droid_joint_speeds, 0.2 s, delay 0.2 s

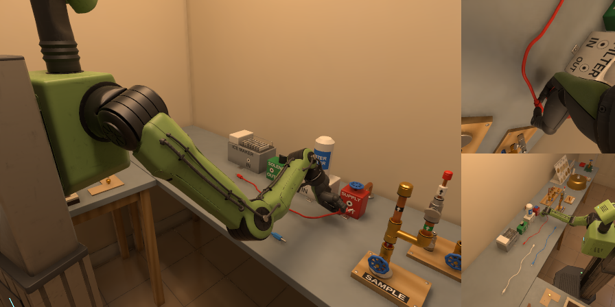R joints 20 35 84 -82 -67, 511 -545 62, -8 -91 -40, 63 26 -73, 3, tips 18 33 107, 18 58 108, 6 45 63, -10 43 56. Torso joints 662. Base. Camera -266 -587 567, 79 47 -40, 51 -86 0

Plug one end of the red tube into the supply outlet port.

[-0.02, -0.04, 0.02, -0.01, -0.72, 1.00, 0.000, 0.000, 0.000, 0.000, 0.000, 0.000, 0.000, 0.000, 0.000, 0.000, 0.000, 0.000, 0.000, 0.000, 0.000, 0.00]
